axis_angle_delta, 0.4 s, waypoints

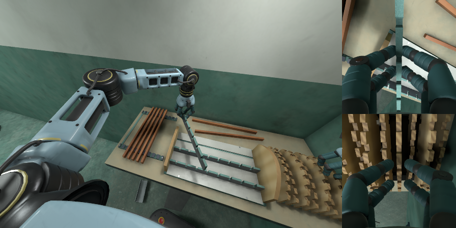R 524 -453 160, 0 0 -100, 13 -99 0, 15, tips 19 -15 131, 19 16 131, -19 16 131, -19 -16 131. L 556 148 180, -1 0 -100, 60 -80 0, 2, tips 19 9 130, 19 -9 130, -19 -9 131, -19 9 131. Base. Camera 129 32 617, 65 29 -70, 41 -91 0

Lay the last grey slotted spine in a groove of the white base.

right position: 0.0 0.0 0.0; gripper: 1.4; thumb: 0.0 0.0 0.0; index: 0.0 0.0 0.0; middle: 0.0 0.0 0.0; ring: 0.0 0.0 0.0
left position: -1.5 -7.5 -1.6; rotation: -0.01 0.03 1.00 28.1; gripper: 0.0; thumb: 0.0 -2.2 -1.3; index: 0.0 3.2 -2.2; middle: 0.0 3.2 -2.2; ring: 0.0 -3.2 -2.2
base: 0.0 0.0 0.0
